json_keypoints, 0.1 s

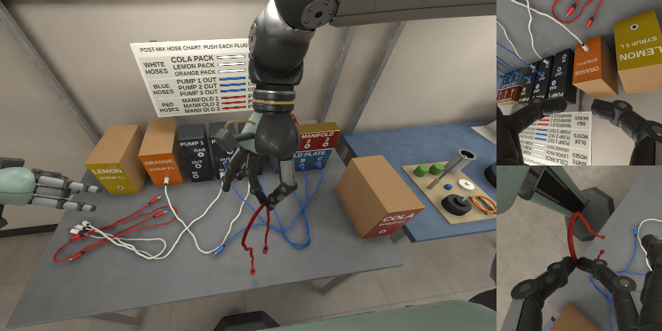R 321 -62 442, -41 9 -91, 73 63 -26, 0, tips 0 -13 146, 23 77 145, 0 4 146, -23 88 141. L 492 390 333, 55 -39 -74, 57 82 0, 25, tips 0 22 129, 23 -101 130, 0 -21 130, -23 -101 131. Base. Camera 132 -8 740, 66 -9 -74, -13 -99 0
{"right": {"points": [369.4, -73.4, 550.6, 313.2, -68.6, 444.1, 327.9, -56.1, 438.9], "thumb": [0.0, -13.2, 146.3], "index": [23.0, 77.2, 144.9], "middle": [0.0, 4.4, 145.7], "ring": [-23.0, 88.0, 140.7]}, "left": {"points": [426.1, 436.9, 421.9, 504.7, 408.8, 332.7, 478.7, 371.8, 332.9], "thumb": [0.0, 22.1, 128.7], "index": [23.0, -101.2, 130.5], "middle": [0.0, -20.8, 130.3], "ring": [-23.0, -101.0, 130.7]}, "base": [0.0, 0.0, 0.000]}

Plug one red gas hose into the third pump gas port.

{"right": {"points": [369.6, -73.4, 550.7, 313.4, -68.5, 444.2, 328.1, -55.9, 439.0], "thumb": [0.0, 25.6, 120.4], "index": [23.0, 77.3, 144.9], "middle": [0.0, -41.3, 105.8], "ring": [-23.0, 87.8, 140.5]}, "left": {"points": [426.3, 437.0, 421.8, 504.8, 408.9, 332.6, 478.9, 372.0, 332.8], "thumb": [0.0, 22.0, 128.7], "index": [23.0, -102.4, 129.4], "middle": [0.0, -21.2, 130.5], "ring": [-23.0, -103.6, 128.2]}, "base": [0.0, -0.1, 0.000]}
